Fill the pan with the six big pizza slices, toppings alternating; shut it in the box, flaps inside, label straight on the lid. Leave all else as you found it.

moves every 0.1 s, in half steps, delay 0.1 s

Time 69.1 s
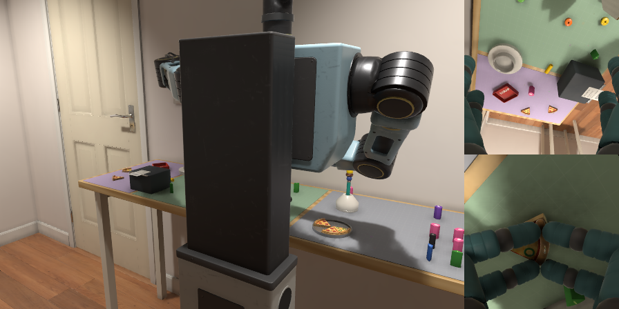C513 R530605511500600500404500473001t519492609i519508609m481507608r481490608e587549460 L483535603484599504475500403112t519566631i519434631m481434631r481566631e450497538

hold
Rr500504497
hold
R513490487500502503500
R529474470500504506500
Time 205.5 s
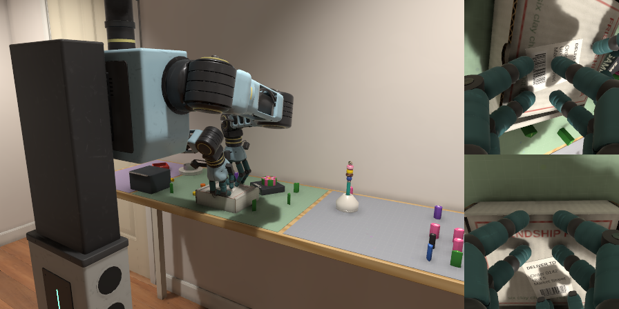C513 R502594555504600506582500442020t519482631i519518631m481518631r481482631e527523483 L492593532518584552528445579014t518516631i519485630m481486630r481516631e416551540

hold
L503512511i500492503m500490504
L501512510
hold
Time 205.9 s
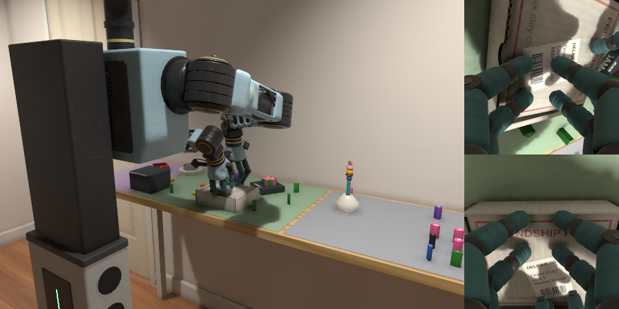C513 R502594555504600506582500442020t519482631i519518631m481518631r481482631e527523483 L493593533518584551529446579016t518516631i519484631m481484630r481516631e416551541

hold
L503512511i500493503
hold
L503512514
Rr500501500 L504512516m500492503
L503510517i500495502
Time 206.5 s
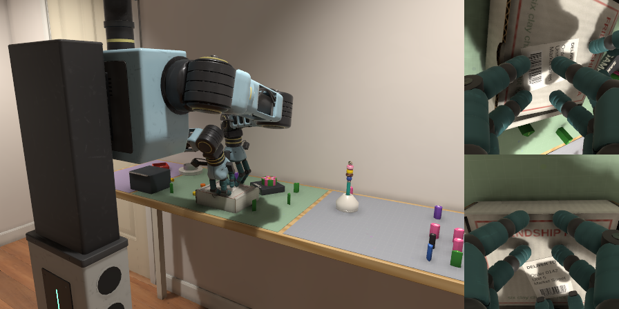C513 R502594555504600506582500442020t519482631i519518631m481518631r481482631e527523483 L493593533518584551529446579017t518516631i519482632m481483631r481516631e416550541

L504512518
Lm500494502
Li500498501m500496502
Li500499501m500497502
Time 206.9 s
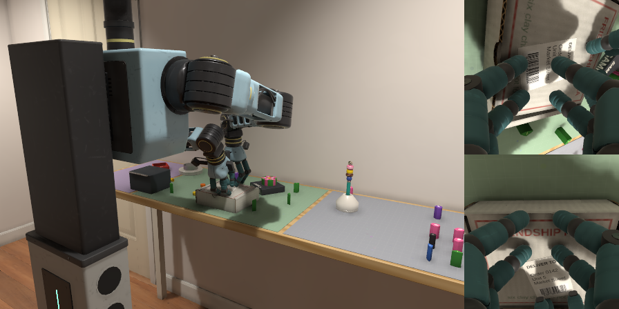C513 R502594555504600506582500442020t519482631i519518631m481517631r481482631e527523483 L493592533518584550529446579020t518516631i519480632m481480632r481516631e416550541

Rm500501500 L503514514i500500501m500498502
Li500501500m500499501
Li500502500
R501508501r500499500 L504512516i500503500m500500501
Rm500501501 L504510516m500501501
L504508518i500504500
L504504518i500505499m500502500
L506502520i500506499m500503500
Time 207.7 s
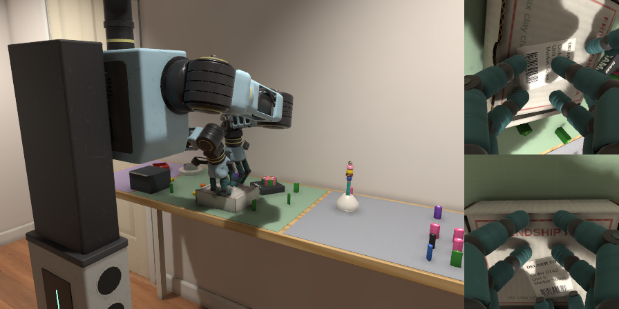C513 R502594555504600506582501442020t519482631i519518631m481517631r481482631e528523482 L493592534518585550529447579020t518516631i519479633m481479632r481516631e416550541

L504502518i500508498m500505499
L503498511i500508498m500505499
Rm500503502 L501496510
Rm500504502r500499501 L501494510i500509497m500506499
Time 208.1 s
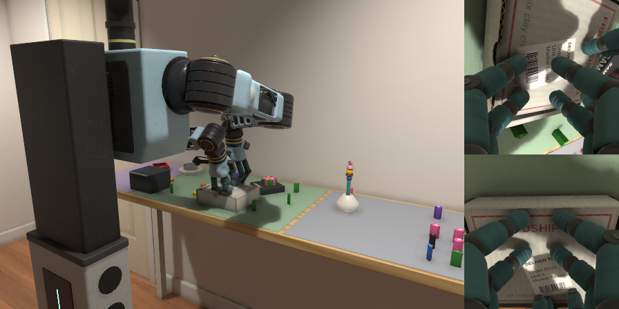C513 R502594555503600506582501442020t519482631i519518631m481516630r481482631e528523483 L494592535518584551529446579018t518516631i519482632m481479633r481516631e416550542

Li500505498m500508498
Li500499500m500511498
Rm500505502 Li500497501m500513497
Lm500514496
Rm500506502 Lm500516495
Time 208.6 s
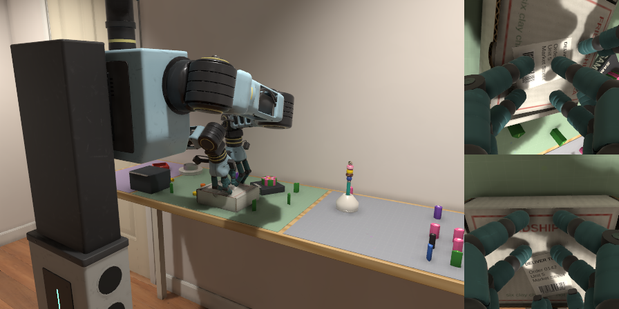C513 R502594555503600506582501442020t519482631i519518631m481516631r481482631e528523482 L494591536518584551529446579014t518516631i519485631m481477633r481516631e416549542

Lm500517495
R500510497 Lm500504499
Rm500506502 L500498497m500496501
R500512497 L500496497m500493502
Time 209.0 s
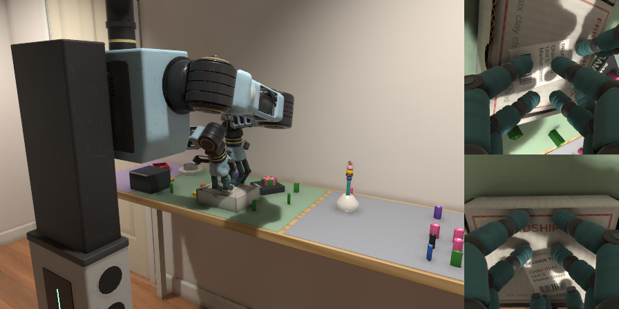C513 R502594555503600506582501442020t519482631i519518631m481517631r481483631e528523482 L494591537518584552529445579015t518516631i519485631m481490629r481516631e416549542

Rm500507502r500498501 L500494500
L500494500
L499494501
Rm500507502r500497501 L500494500
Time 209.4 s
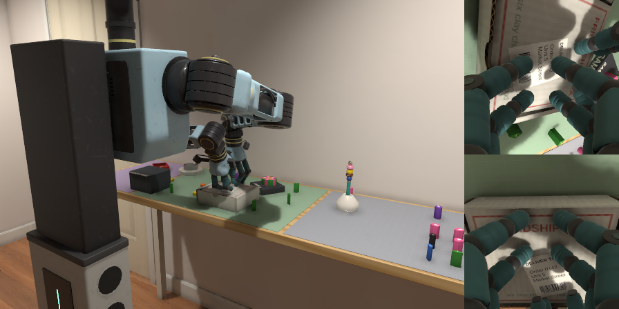C513 R502594555503600506582501442020t519482631i519518631m481517631r481483631e527523483 L494590537518584552529445579015t518516631i519485631m481485631r481516631e416549542

L501494501
Rm500508502
hold
Rr500496501
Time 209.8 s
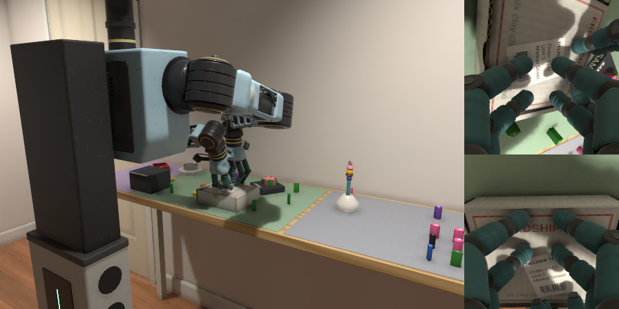C513 R502594555503600506582501442020t519482631i519518631m481517630r481483631e527523483 L494590537518584552529445579015t518516631i519485631m481484631r481516631e416549542

Rm500508503
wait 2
R499502499r500496501 L499500499500498500500
R499492501501498499500m500509503 L499500496
R500484506503498497500r500496501 L497500492
R506478511506498497500r500499500 L496500487
R513478521507498496500m500499500r500502500 L494502483
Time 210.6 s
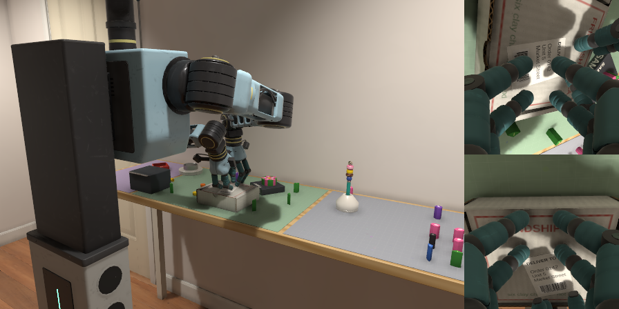C513 R502593556504600506582500443020t519482631i519518631m481522633r481480631e527523483 L494590537518584552528445579015t518516631i519485631m481484631r481516631e416549542

R520484528508500494500m500495498 L493504482
R526492537510500493500m500494498 L494506486
R527498541510500493500 L494508489
R526506539510500493500m500497499 L496510493
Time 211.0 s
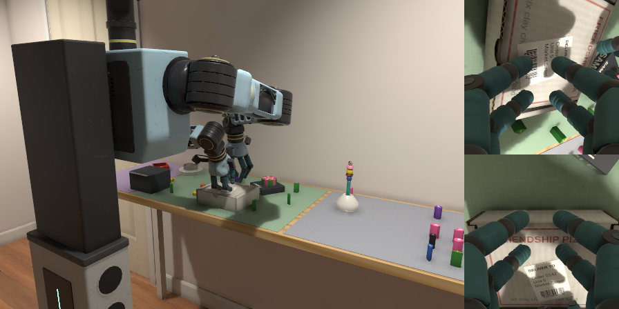C513 R505590560506599510582501443020t519482631i519518631m481521632r481481631e526521484 L493590534518584552528445579015t518516631i519485631m481484631r481516631e416550541

R523512534 L497510494
R517518522506500497500 L497508497
R511524514 L499508499
R506528506 L499508499
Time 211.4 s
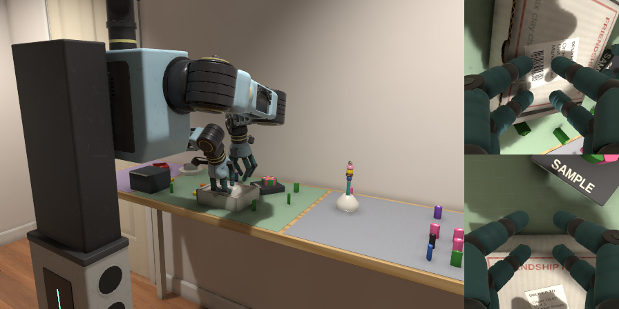C513 R509592567509599514582501443020t519482631i519518631m481518631r481482631e523522486 L493592533518584552528445579015t518516631i519485631m481484631r481516631e416550541

R500528500 L499508499
R496522496 L499508499
R494514492 L500508500
R494508492 L500508500i500499500
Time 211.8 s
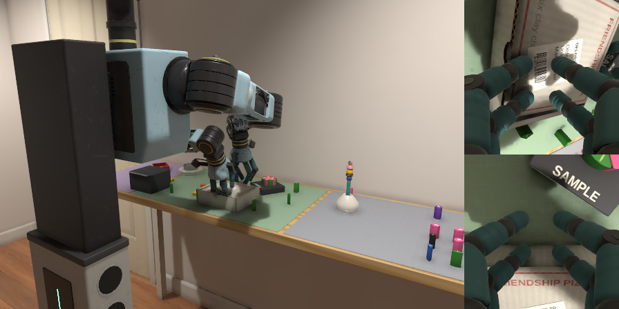C513 R509597567509599515582501443020t519482631i519518631m481518631r481482631e521524487 L493593533518584552528445579014t518516631i519485631m481485631r481516631e416551541

R494504492 L500508503m500498501
Lm500497501
Li500497501m500496501
Li500496501m500495502
